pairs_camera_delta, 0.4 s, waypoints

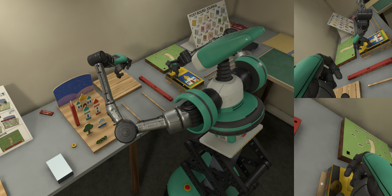R 164 -145 1526, 1 73 68, -39 -63 68, 20, tips 16 22 107, 17 71 108, 7 44 71, -10 41 62, -21 39 56. L -109 -128 1206, 16 56 81, -56 73 -39, 17, tips 17 -24 106, 17 -69 108, 7 -43 74, -10 -40 66, -21 -39 59. Base. Camera 992, 0 -73 -68

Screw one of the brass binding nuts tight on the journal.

R: position x=-1 y=+2 z=+3 rotation rx=+0.0 ry=-0.7 rz=-0.7 grip=-1 thumb thumb_x=+0 thumb_y=+0 thumb_z=+0 index index_x=+0 index_y=+0 index_z=+0 middle middle_x=+0 middle_y=+0 middle_z=+2 ring ring_x=+0 ring_y=+0 ring_z=+3 little little_x=+0 little_y=+0 little_z=+3 | L: position x=+0 y=+0 z=+0 thumb thumb_x=+0 thumb_y=+0 thumb_z=+0 index index_x=+0 index_y=+0 index_z=+0 middle middle_x=+0 middle_y=+0 middle_z=-1 ring ring_x=+0 ring_y=+0 ring_z=+0 little little_x=+0 little_y=+0 little_z=-1
